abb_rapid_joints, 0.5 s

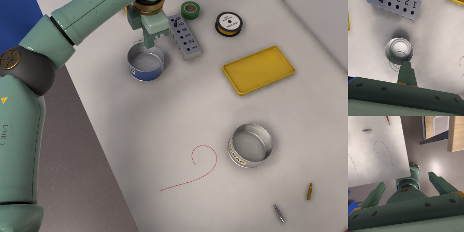R joints 141 26 -89 109 -93 116 -134, 406 -69 270, 0 0 -100, 0 -100 0, 110. L joints 109 70 -79 62 132 -131 37, 521 594 140, 0 0 -100, -3 -100 0, 0. Torso joints 191. Base. Camera 304 157 732, 26 35 -90, 87 -49 6
T_ROB_R: MoveAbsJ [140.9,25.7,-89.3,108.6,-93.4,116.2,-134.2], vmax, fine, tool0;
T_ROB_R: g_MoveTo 110.0;
T_ROB_L: MoveAbsJ [109.5,70.2,-78.8,62.5,131.9,-130.9,37.4], vmax, fine, tool0;
T_ROB_L: g_MoveTo 0.0;
Set_torso [191.2];
Set_base [0.0,0.0,0.0];

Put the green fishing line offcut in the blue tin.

T_ROB_L: MoveAbsJ [106.7,71.1,-78.4,63.7,129.7,-127.1,35.2], vmax, fine, tool0;
T_ROB_L: g_MoveTo 0.2;
Set_base [0.1,0.0,0.0];
